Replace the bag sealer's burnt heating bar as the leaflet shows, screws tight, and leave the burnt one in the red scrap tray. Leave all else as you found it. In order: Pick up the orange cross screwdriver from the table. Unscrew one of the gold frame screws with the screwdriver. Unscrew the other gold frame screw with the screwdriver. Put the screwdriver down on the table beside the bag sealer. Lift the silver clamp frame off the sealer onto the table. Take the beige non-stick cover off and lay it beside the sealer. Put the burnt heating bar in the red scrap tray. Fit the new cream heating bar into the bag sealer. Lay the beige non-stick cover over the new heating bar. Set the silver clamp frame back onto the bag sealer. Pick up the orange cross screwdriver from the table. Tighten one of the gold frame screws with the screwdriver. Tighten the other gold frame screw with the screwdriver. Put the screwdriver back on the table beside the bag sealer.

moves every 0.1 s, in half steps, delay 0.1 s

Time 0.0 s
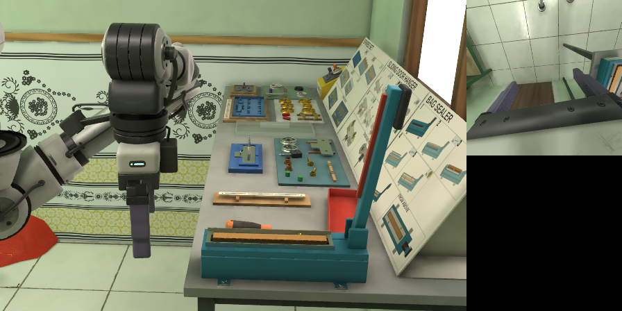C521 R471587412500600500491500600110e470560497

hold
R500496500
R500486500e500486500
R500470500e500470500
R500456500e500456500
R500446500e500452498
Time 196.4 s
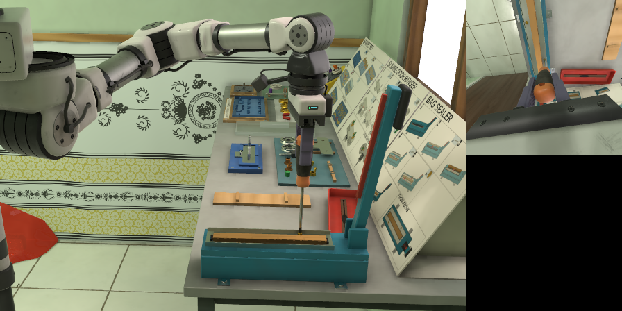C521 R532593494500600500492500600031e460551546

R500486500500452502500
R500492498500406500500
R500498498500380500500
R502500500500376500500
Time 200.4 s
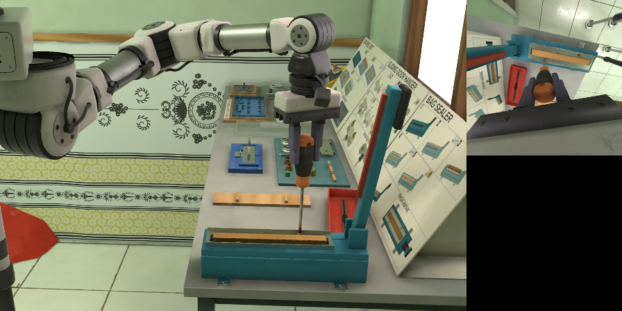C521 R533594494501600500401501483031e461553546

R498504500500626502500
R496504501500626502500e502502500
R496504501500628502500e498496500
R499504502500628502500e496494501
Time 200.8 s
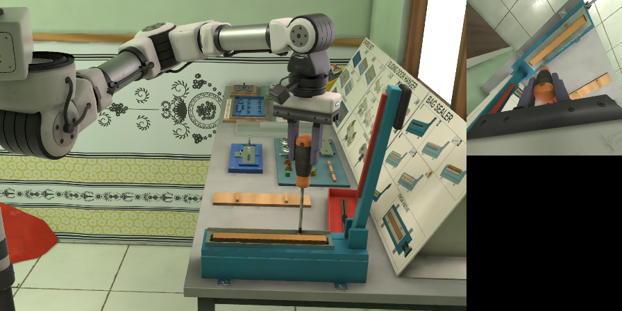C521 R532594494500600500424501565031e460551546

R499504502500626500500
R499504502500618500500
R500504502500578502500
R500504500
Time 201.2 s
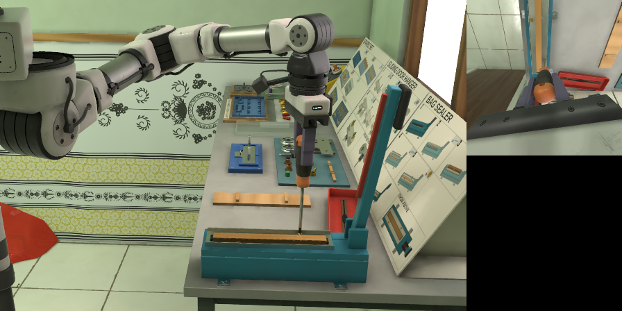C521 R532594495500600500490500599031e461554547

hold
hold
R498504500500500500500
hold
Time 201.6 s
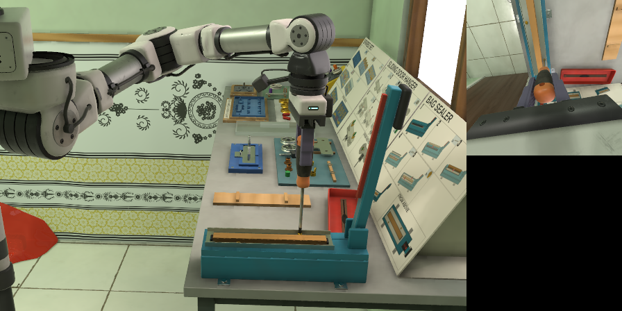C521 R532594494500600500492500600031e461554546

R500504500
R500500500e500490498
R500492500e497478497
R500486500500474502500e490454494
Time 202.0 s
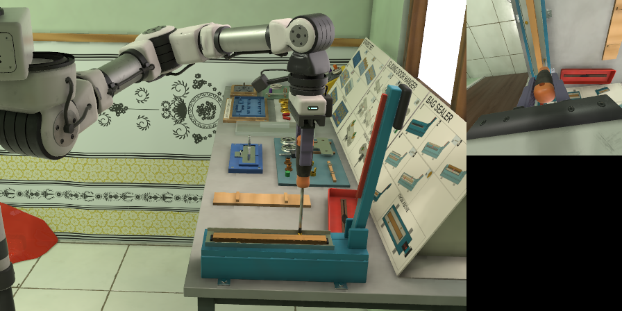C521 R532593494500600500492500600031e460552546

R500488500500428502500e488446493
R500494500500390500500
R500500500500376500500e493476496
R502500500500376500500
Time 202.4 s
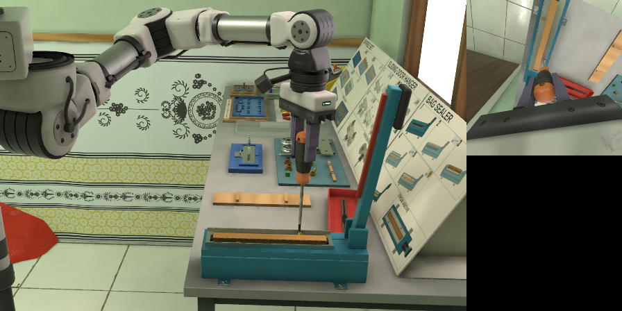C521 R532592494500600500434500575031e458543545

R502500500500376500500
R502498500502376500500
R502500500502374500500e496478493
R502498500500376500500e502500500
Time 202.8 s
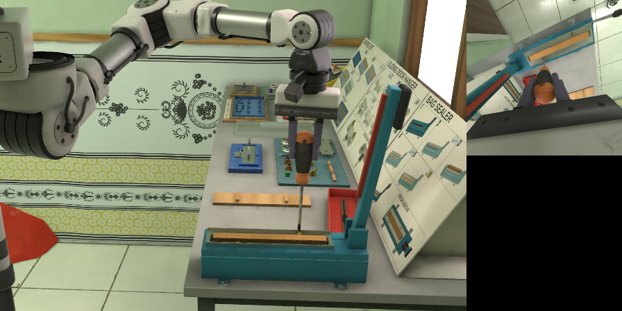C521 R533592494500600500400500498031e457538543

R502500500500376500500e503510503
R502500501500376500500e500498500
R500500500500374500500e500502500
R500498502500374500500
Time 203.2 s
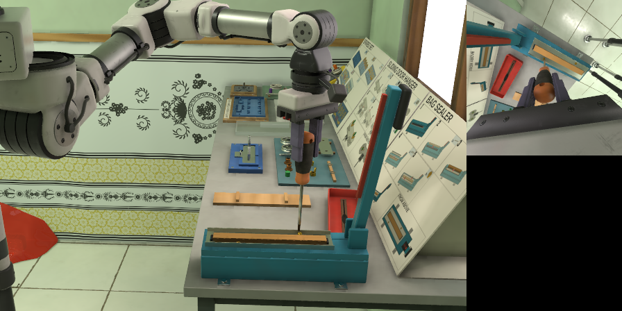C521 R533592494500600500438500422031e458538543

R500500502500376500500e500506502
R500500502502376500500e500500500
R500500500502376500500e502508501
R500498502500374500500e500500500
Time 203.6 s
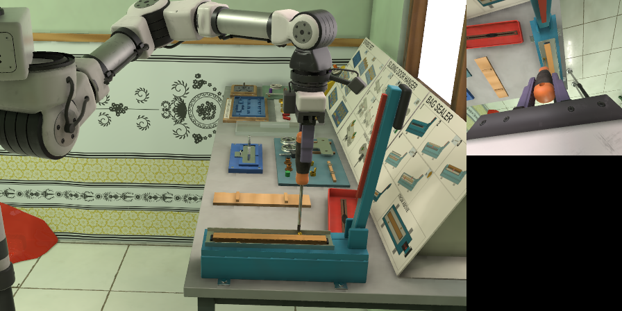C521 R533592495500600500520500402031e458538543

R500500502500374500500e498498500
R499500502500374500500e498498500
R498500500500376500500e498494499
R498500500500376500500e500506502
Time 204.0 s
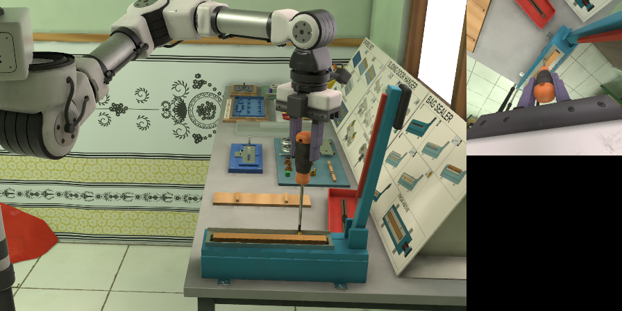C521 R533592495500600500588500453031e457538544

R498504500500376502500
R498508500500402502500e498492499
R498510500500448500500
R500510500500510500500
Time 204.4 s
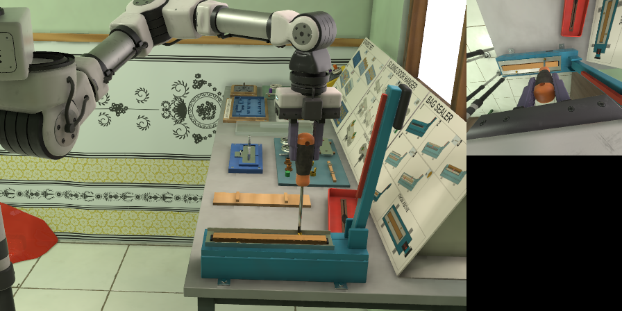C521 R533593495500600500599500517031e457537544

R500508500500570500500
R502504500500610502500
R501504498500624502500
R501504498499626502500e511526503
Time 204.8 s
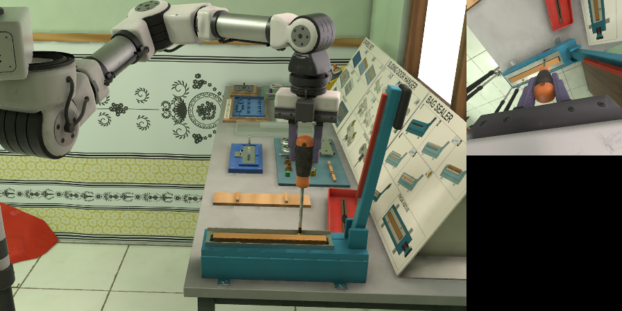C521 R533594495500600501590500456031e458542545

R500504498498628500500
R498504499499628502500
R500504498499628502500
R500504498499626502500
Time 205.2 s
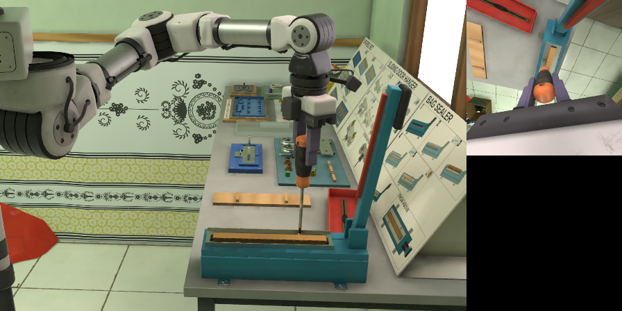C521 R533594494501600500523500403031e460547546

R498504499499626502500
R498504499500626502500
R498504499500628502500e502502500
R498504499500628502500
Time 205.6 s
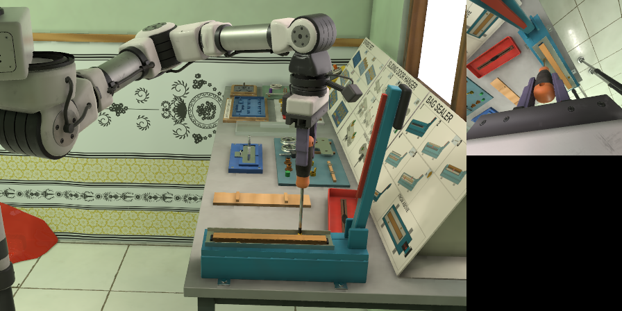C521 R533594494501600500440501420031e461551546

R496504499500628502500e500508502
R496504501500626502500e500494498
R496504501500626502500
R498504500500626502500
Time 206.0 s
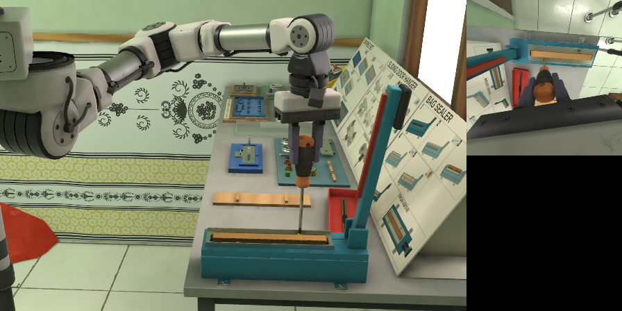C521 R533594494501600499400501495031e460551546

R498504500500626502500e501492498
R499504502500626502500
R497504503500626500500
R499504502502626501500e500498500
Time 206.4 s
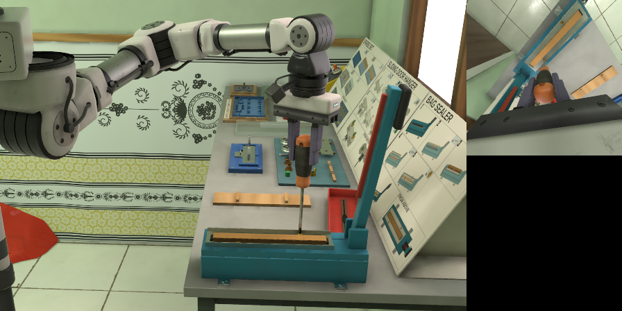C521 R532594494501600499432501574031e460552546

R500504502502626501500e498488499
R499504502500598502500
R500504500500552500500
R500504500
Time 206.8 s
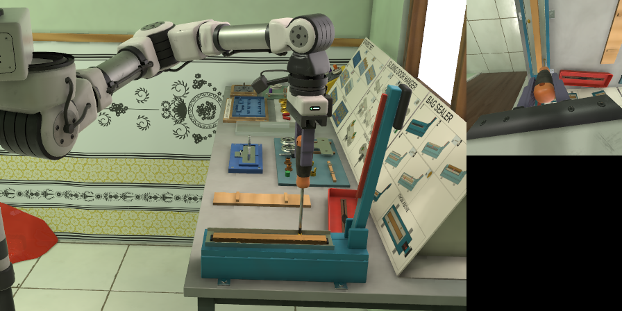C521 R532594495500600500492500600031e460552546

hold
hold
R500496500
R500488500500492502500
R500486500500452502500
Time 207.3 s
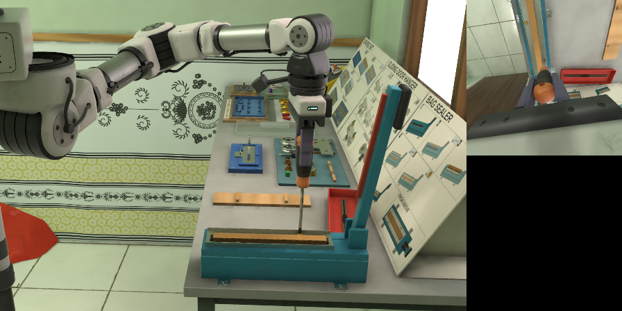C521 R532593494500600500492500600031e460551546

R500492498500406500500
R500498498500380500500
R502500500500376500500
R502500500500376500500
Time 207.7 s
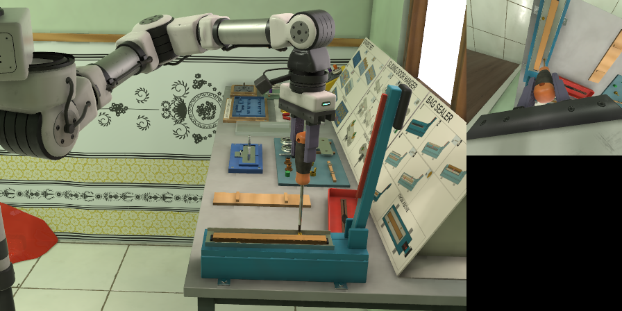C521 R532592494500600500434500575031e459545545

R502500500500374500500
R500498500500374500500
R502498500500374500500e497480495
R502500501500376500500e499488496
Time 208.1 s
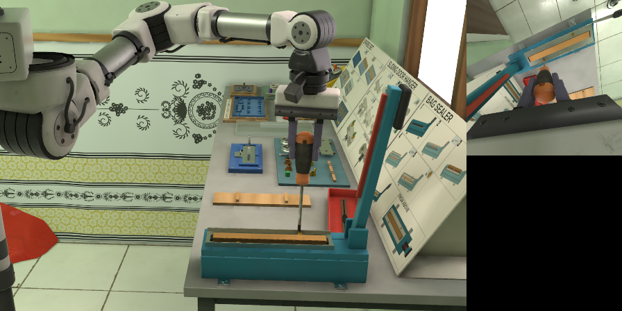C521 R533592494500600500400500497031e458539544

R502500501500376500500e502500500
R502500501500376500500e502502500
R502500500500376500500e501498498
R500500502500376500500e502502500
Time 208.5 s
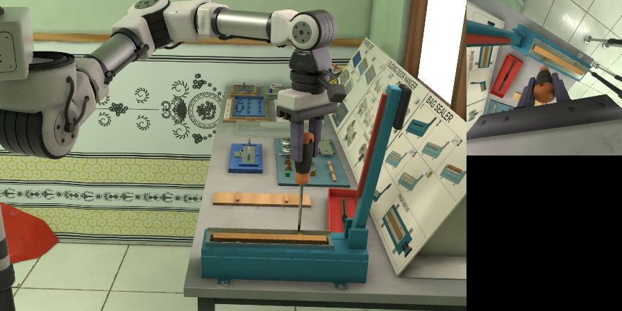C521 R533592494500600500438500422031e458539544

R500498502500374500500
R499500502500374500500e500500500
R500498502500374502500e500496498
R498500500500376502500e502502500
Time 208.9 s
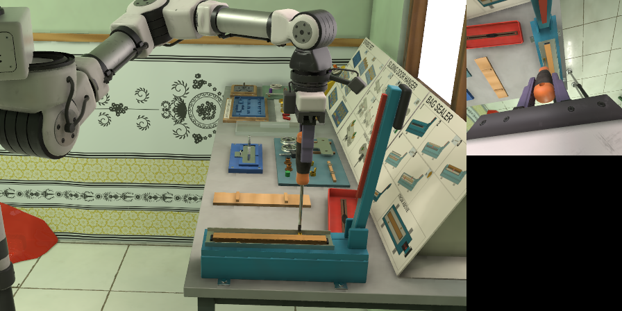C521 R533592495500600500520500402031e457539544

R500500502502376500500e500500500
R498500500502376500500e500506502
R498500500500374500500e500506502
R498502500500374500500
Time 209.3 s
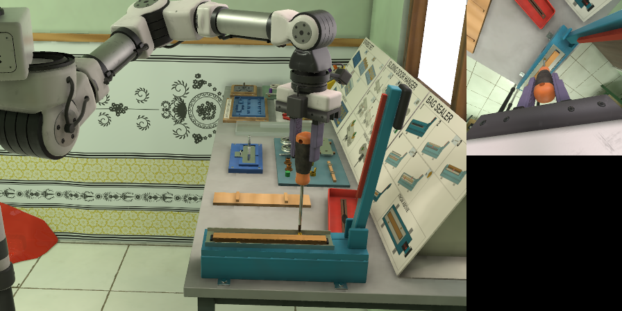C521 R533592495500600500588500453031e457539544

R498506500500384500500e500504502
R498508500500424500500e503518505
R500512500500476500500
R502510500500542500500
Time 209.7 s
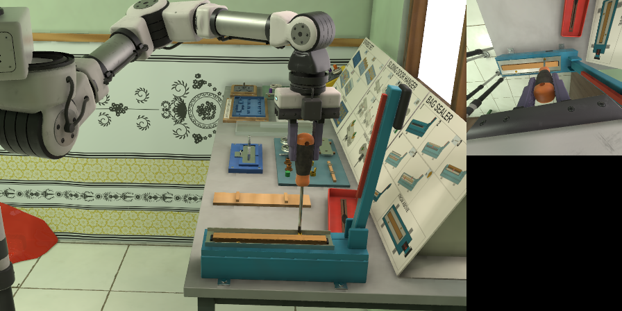C521 R533593495500600500599500517031e457541544

R500504500500594502500
R502504500500620502500e507524504
R502504500499626502500
R500504498499626502500
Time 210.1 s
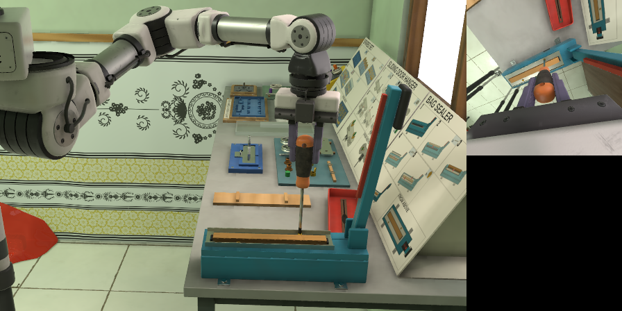C521 R533594495500600500590500456031e459545545

R500504498498628500500
R500504498499628502500
R500504498499628502500
R498504499500626502500e506514500
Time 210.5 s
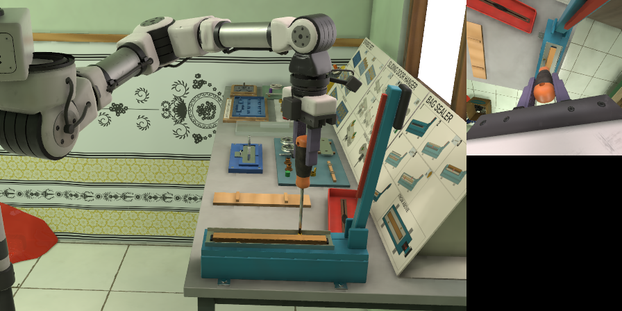C521 R533594495501600500523500403031e461551546

R498504499500626502500e500498500
R498504499500626502500
R498504499500628502500
R498504499500628502500e498496500
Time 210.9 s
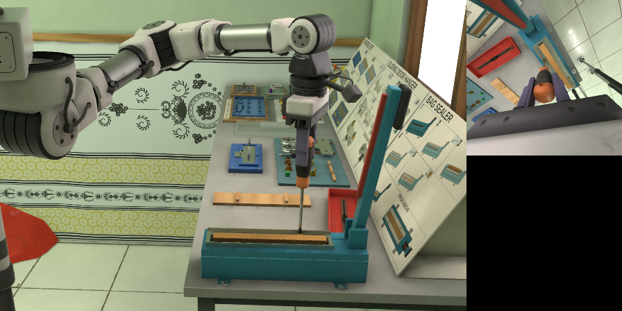C521 R533594494501600500441501419031e461553546

R496504501500628502500
R496504501500626502500
R496504501500626502500e498498500
R498504500500626502500e498488499
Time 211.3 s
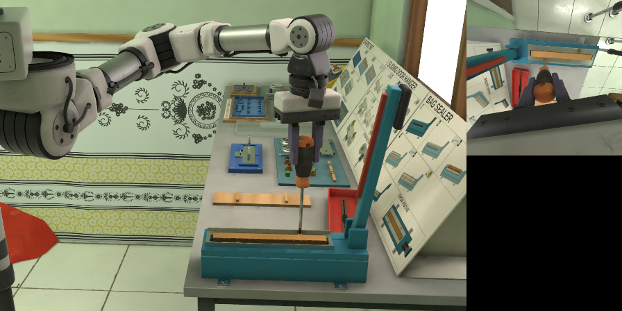C521 R533594494501600500400501495031e461552546

R498504500500626502500
R499504502500626502500e500498500
R499504502500626502500e496494501
R499504502500626500500
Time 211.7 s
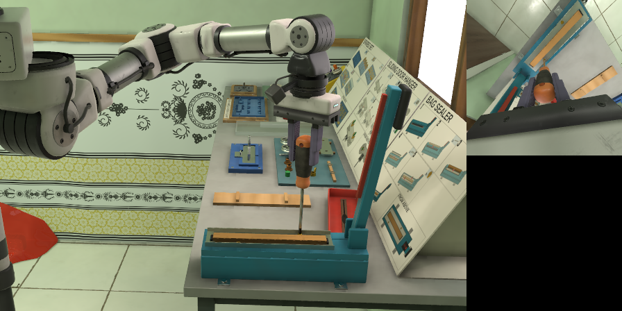C521 R533594494500600499432501573031e460551546

R498504500502618500500
R500504502500578502500
hold
hold
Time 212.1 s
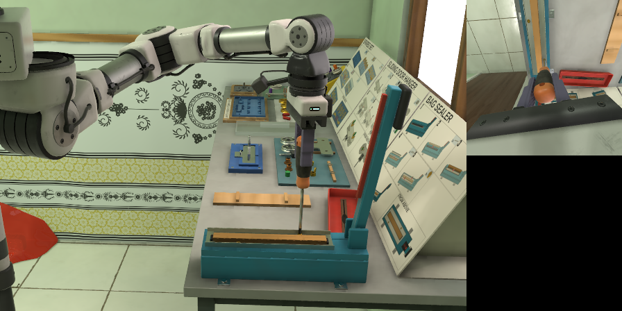C521 R532594495500600500492500600031e461554546

R498504500500502500500
hold
hold
R500496500e501484496
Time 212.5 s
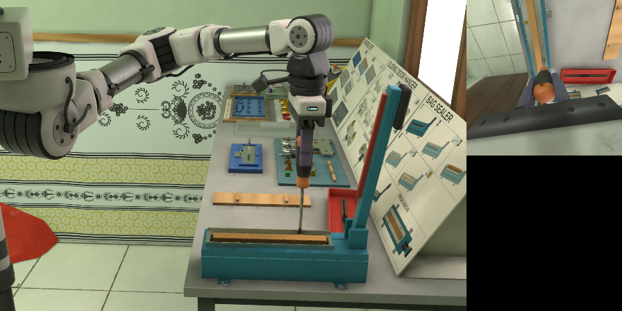C521 R532594495500600499493501600031e461554547

R500488500500492502500e493462496
R500488500500450502500e490448492
R500492498502406500500e488450493
R500498498502380500500e492466494
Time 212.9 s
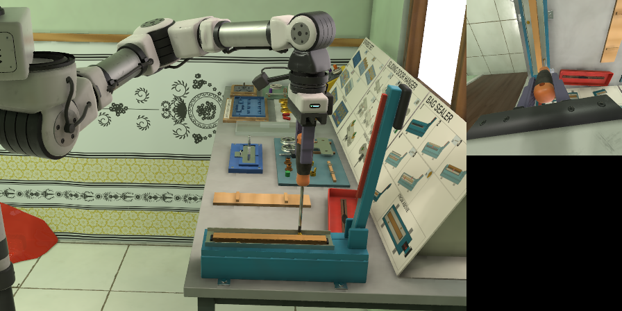C521 R532592494500600500471500596031e459546545

R501498498500376500500
R502500500500376500500e495480495
R502498500500376500500
R500500500500374500500
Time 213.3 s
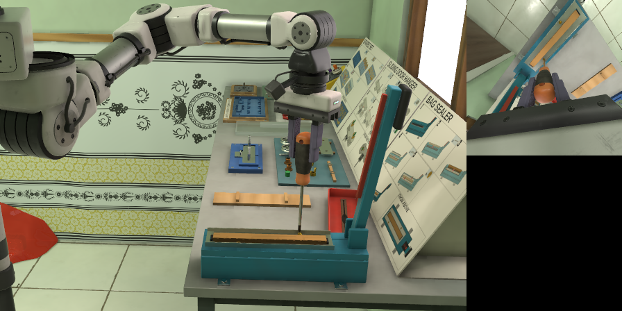C521 R532592494500600500409500540031e458541544

R502500501500374500500e495478495
R502500501500376500500e502506501
R502500501500376500500
R502500500500376500500e502508501
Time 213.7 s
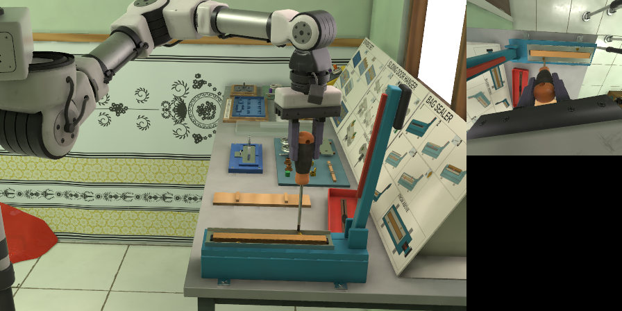C521 R533592494500600500410500456031e458539544

R502498500502374500500e502500500
R500500500500376500500e502506501
R500498502500376500500e500500500
R500500502500376500500e498494499
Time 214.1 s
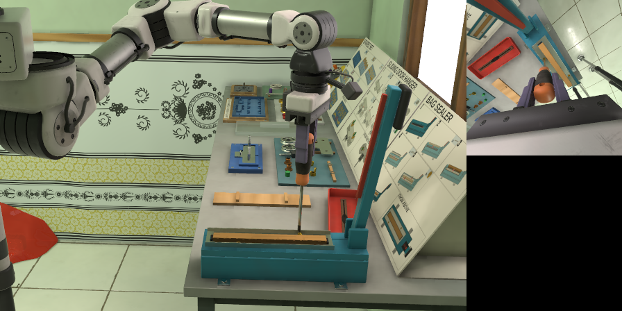C521 R533592494500600500476500403031e458539544

R500500502502374500500e500502500
R499500502502374500500
R499500502500374500500e498500500
R499498502500376500500e500500500
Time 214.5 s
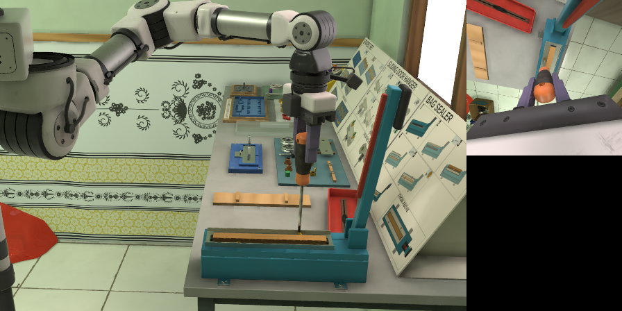C521 R533592495500600500560500420031e457538543

R498500500500376500500e500502502
R498502500500376502500e500502502
R498504500500382500500
R500510500500424500500
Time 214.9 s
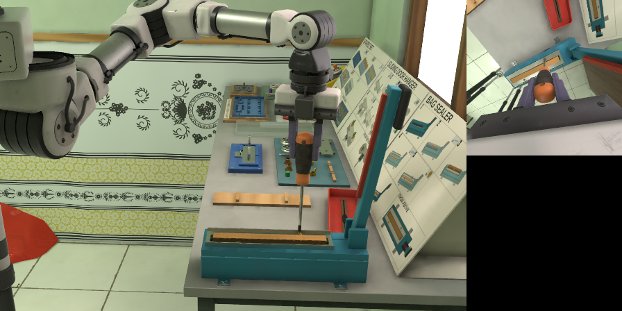C521 R533593495500600500600500494031e457538544

R500512500500476500500
R500510500500542500500
R500504500500592502500e511538510
R502504500500620502500
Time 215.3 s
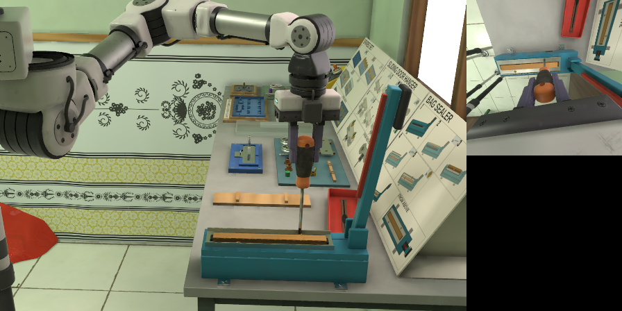C521 R533594495501600500600499497031e457540544

R502504500499628502500e510530506
R500504498499628502500
R500504498498626500500
R500504498499626502500
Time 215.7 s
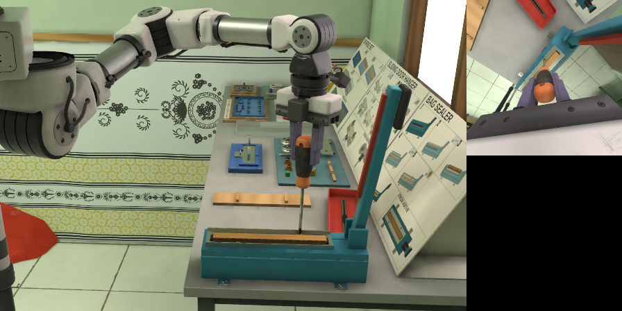C521 R533594495501600500563500422031e459546545

R500504498499628502500
R498504499500628502500
R497504497500628502500
R498504499499626502500e500508502
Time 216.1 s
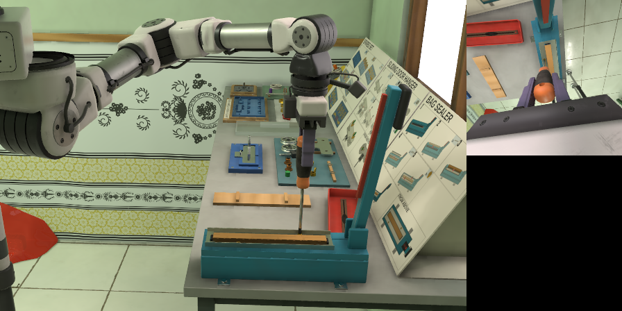C521 R533594494501600500480500402031e461552546

R498504499499626502500e498498500
R496504501499628502500
R496504499500628502500e500502500
R496504501500626502500e496494501
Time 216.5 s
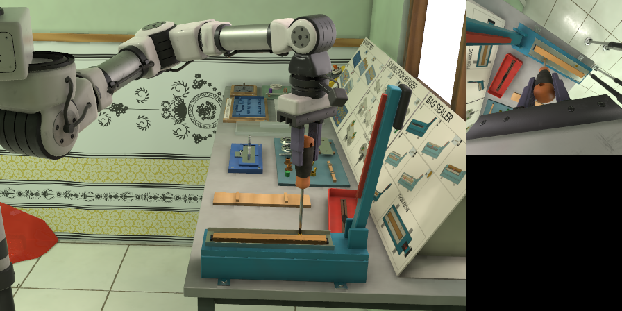C521 R533594494501600500412501453031e461552546

R496504501500626502500
R496504501500628502500e502502500
R498504500500628502500e501494498
R498504500500626502500
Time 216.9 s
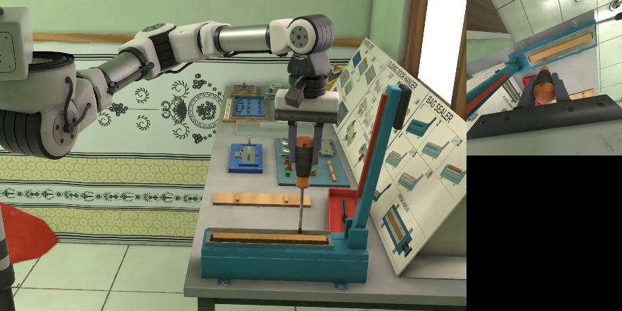C521 R533594494501600499407501537031e460551546

R499504502500626502500e500508502
R499504502500626500500e496496501
R499504502500620500500
R498504500500578500500
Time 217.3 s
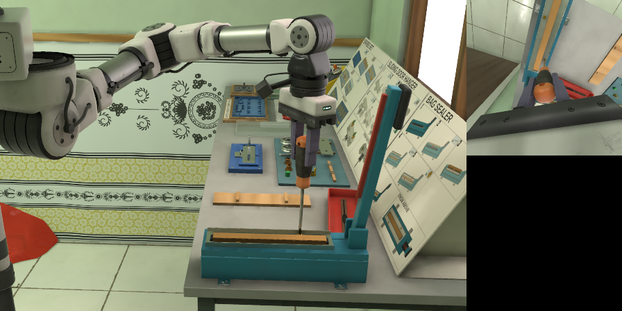C521 R532594494500600499469501595031e460551546

R500504500500534502500
hold
hold
hold
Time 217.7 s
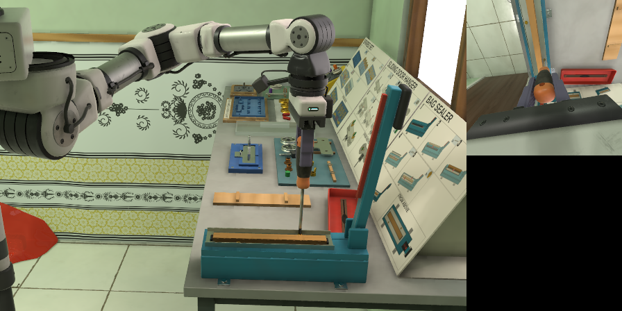C521 R532594494500600500493500600031e461552546

R498496500
R498488500500492500500
R500488500500452500500
R500492500500406500500
R501498498500380502500e492462494
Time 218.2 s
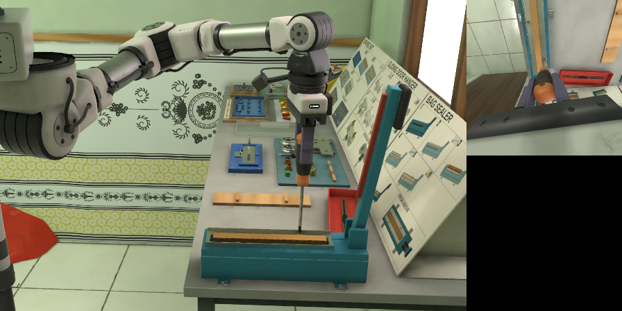C521 R532593494500600500472500596031e460549546

R501500498500376502500
R502500500500376500500
R500498500500376500500
R500498500500374500500
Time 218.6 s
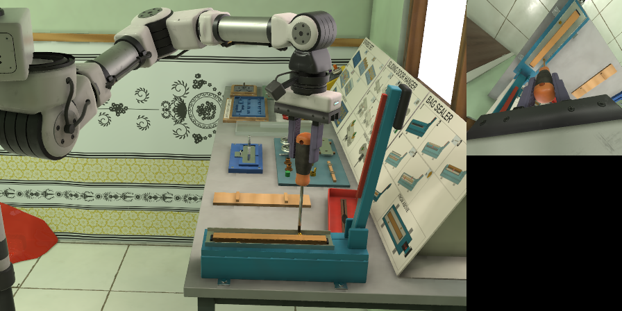C521 R533593494500600500409500540031e458542544

R502500500500374500500e497480495
R502500501502376500500e500492498
R502500501500376500500e500496498
R502500501500376500500e502502500
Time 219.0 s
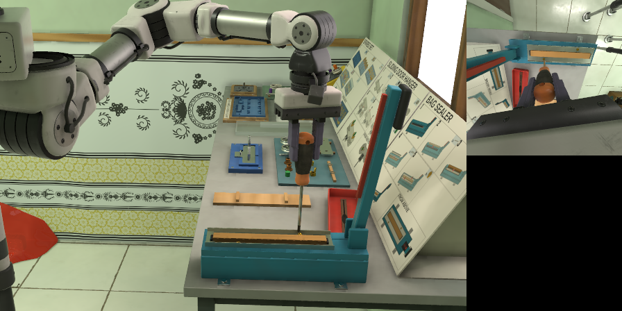C521 R533592494500600500410500456031e458538544

R500500502500374500500
R500498500500376500500e502504501
R500498502502376500500
R500500502500376500500e502508501
